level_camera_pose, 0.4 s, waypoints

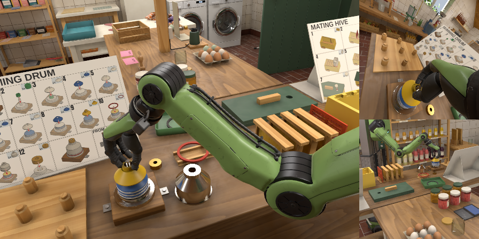R -145 378 443, 0 100 0, -92 0 40, 21, tips 15 28 125, 21 64 125, 4 63 126, -12 58 122. Base. Camera 1362, -4 52 85, 100 7 0
R464595361500600500408500540021t500500500i500500500m500500500r500500500 B500500500

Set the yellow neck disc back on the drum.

R464597361500600500408500540005t500511497i500494498m500494498
